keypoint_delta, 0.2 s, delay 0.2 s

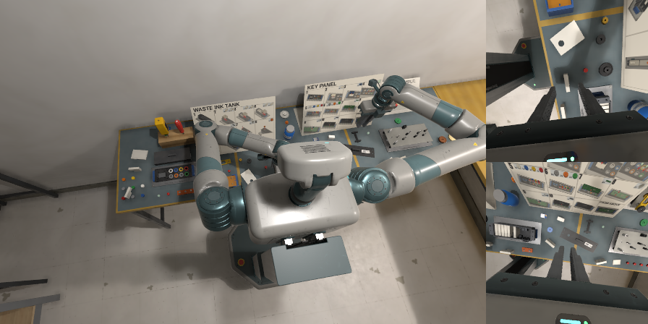R 550 1005 603, 0 100 0, 99 0 16, 16. L 153 1173 426, 0 100 0, -16 0 99, 56. Base. Camera 1265, -1 92 38, 100 1 0

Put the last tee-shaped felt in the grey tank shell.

R500500500500500500500500500 L500500500501501490499501510 B500500500
